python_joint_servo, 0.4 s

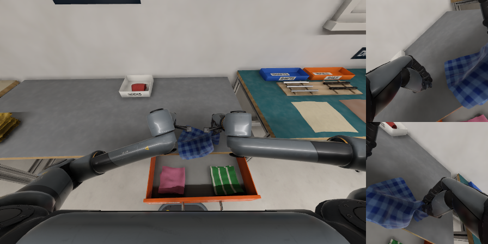R joints 42 77 -70 144 24 -74 89, 453 -152 932, 0 -1 -100, 100 -2 0, 0, tips 16 38 123, 24 51 125, 6 51 124, -13 48 121. L joints 28 39 -56 132 10 -96 71, 461 52 932, 0 1 -100, -100 2 0, 0, tips 16 -42 124, 24 -53 125, 6 -51 124, -13 -51 121. Torso joints 672. Base. Head 0 52. Camera 125 0 1419, 62 0 -79, 0 -100 0
right.servo_j([0.742, 1.342, -1.226, 2.507, 0.423, -1.291, 1.547])
right.gripper.move(0.000)
right.move_thumb(0.016, 0.038, 0.123)
right.move_index(0.024, 0.051, 0.125)
right.move_middle(0.006, 0.051, 0.124)
right.move_ring(-0.013, 0.048, 0.121)
left.servo_j([0.491, 0.680, -0.976, 2.306, 0.180, -1.680, 1.235])
left.gripper.move(0.000)
left.move_thumb(0.016, -0.042, 0.124)
left.move_index(0.024, -0.053, 0.125)
left.move_middle(0.006, -0.051, 0.124)
left.move_ring(-0.013, -0.051, 0.121)
torso.move(0.672)
base.move(0.000, 0.000, 0.000)
head.move(-0.002, 0.908)

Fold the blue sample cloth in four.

right.servo_j([0.175, 0.896, -0.654, 2.511, 0.255, -1.583, 1.062])
right.move_thumb(0.019, 0.053, 0.118)
right.move_index(0.023, 0.041, 0.121)
right.move_middle(0.006, 0.046, 0.122)
left.servo_j([0.487, 0.671, -0.980, 2.365, 0.168, -1.756, 1.263])
left.move_thumb(0.017, -0.045, 0.123)
left.move_index(0.024, -0.050, 0.124)
left.move_middle(0.006, -0.051, 0.125)
left.move_ring(-0.013, -0.052, 0.121)
torso.move(0.670)
head.move(0.000, 0.908)
